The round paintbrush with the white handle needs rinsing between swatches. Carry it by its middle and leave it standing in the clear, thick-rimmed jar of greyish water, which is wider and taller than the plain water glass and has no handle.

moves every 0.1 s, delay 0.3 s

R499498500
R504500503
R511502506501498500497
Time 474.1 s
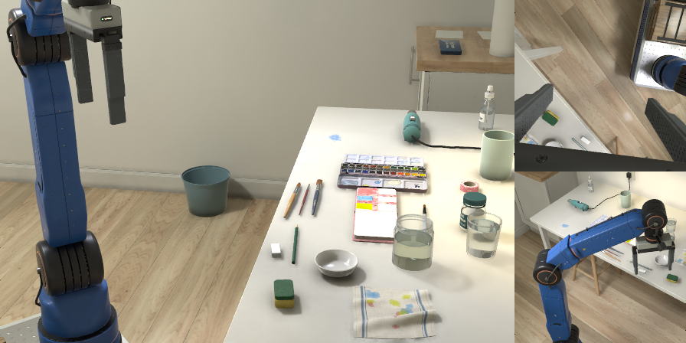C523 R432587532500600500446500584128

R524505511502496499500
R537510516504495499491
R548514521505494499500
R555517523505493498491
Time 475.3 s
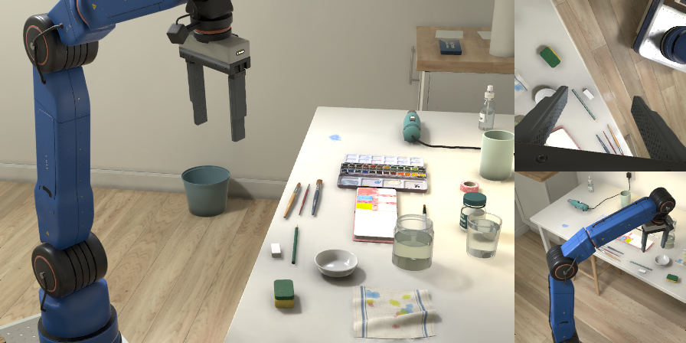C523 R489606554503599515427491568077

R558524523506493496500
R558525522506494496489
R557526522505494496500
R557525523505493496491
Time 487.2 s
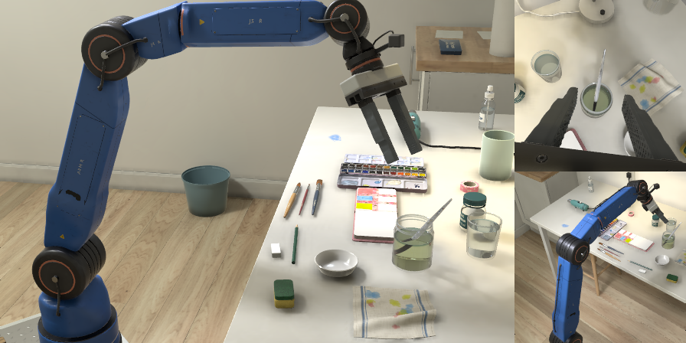C523 R567623566537583457424500435062

hold
hold
hold
hold
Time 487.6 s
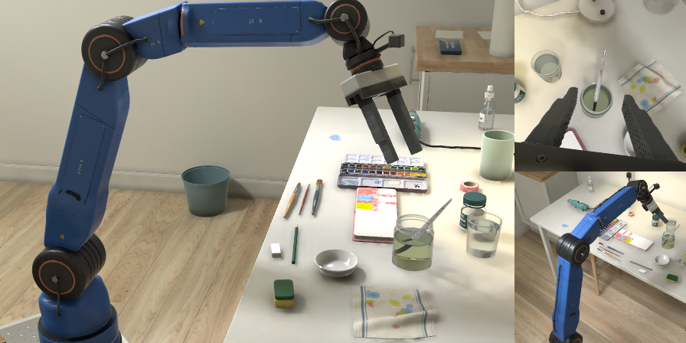C523 R567623566537583457424500435062

hold
hold
hold
hold
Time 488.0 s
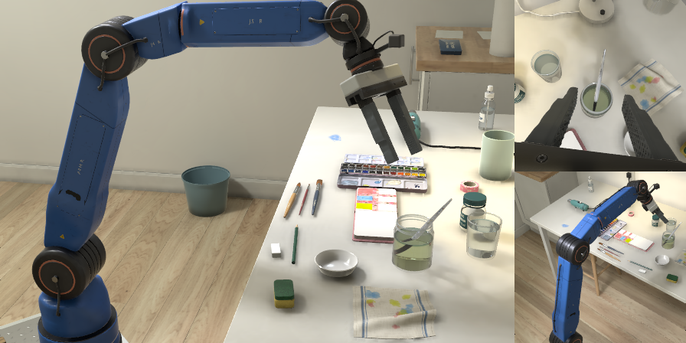C523 R567623566537583457424500435062

done
